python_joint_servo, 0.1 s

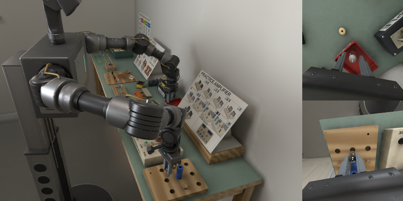R joints 94 36 -120 100 -62 -1 130, 513 -293 95, 0 0 -100, -38 93 0, 19. L joints 86 27 -124 52 -58 18 79, 632 385 48, 0 0 -100, 67 74 0, 40. Torso joints 856. Base. Camera 353 -997 871, 9 85 -51, 100 -8 3
right.servo_j([1.641, 0.631, -2.091, 1.738, -1.090, -0.025, 2.269])
right.gripper.move(0.019)
left.servo_j([1.495, 0.472, -2.162, 0.911, -1.018, 0.308, 1.386])
left.gripper.move(0.040)
torso.move(0.856)
base.move(0.000, 0.000, 0.000)

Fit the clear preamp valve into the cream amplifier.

right.servo_j([1.751, 0.624, -2.072, 1.820, -1.157, 0.046, 2.350])
right.gripper.move(0.000)
left.servo_j([1.498, 0.473, -2.162, 0.912, -1.019, 0.309, 1.385])
left.gripper.move(0.042)
